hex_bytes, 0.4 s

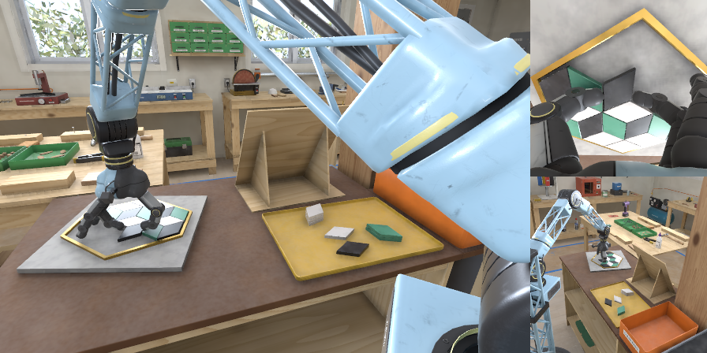R -343 418 631, -1 100 1, -100 -1 -3, 42, tips 0 -35 158, 30 112 166, 0 31 161, -30 113 167. Base. Camera 1329, 0 39 92, 100 -1 0

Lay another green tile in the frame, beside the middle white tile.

8055D17368078097D4B3680080080080085E7B58008008008008527BC800800800
